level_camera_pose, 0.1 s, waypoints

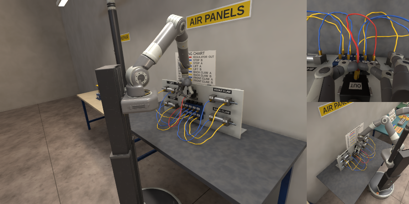R 238 430 1360, 0 100 0, -60 0 80, 0, tips 0 -11 158, 30 94 176, 0 9 161, -30 105 172. Base. Camera 701, -3 31 95, 100 10 0
R559607590500600500440500580000t500500500i500500500m500500500r500500500 B500500500

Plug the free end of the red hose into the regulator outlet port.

R562607593500600500440500580000t500517488m500472478r500504497
